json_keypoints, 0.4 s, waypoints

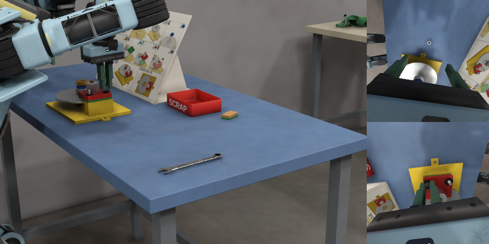R 395 -59 94, 0 0 -100, -99 -12 0, 12. L 379 182 134, 1 1 -100, 100 0 1, 95. Base. Camera -326 -1636 533, 50 81 -31, 84 -54 -2
{"right": {"points": [394.6, -59.4, 213.7, 410.9, -56.9, 93.7, 379.2, -60.9, 93.6]}, "left": {"points": [378.2, 180.8, 253.8, 436.6, 182.1, 134.3, 321.7, 181.7, 133.4]}, "base": [0.0, 0.0, 0.000]}

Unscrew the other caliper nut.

{"right": {"points": [394.3, -59.2, 213.7, 400.1, -49.2, 93.9, 390.3, -66.7, 93.6]}, "left": {"points": [378.3, 180.9, 253.6, 436.6, 182.2, 134.1, 321.7, 181.8, 133.2]}, "base": [-0.2, 0.0, 0.000]}
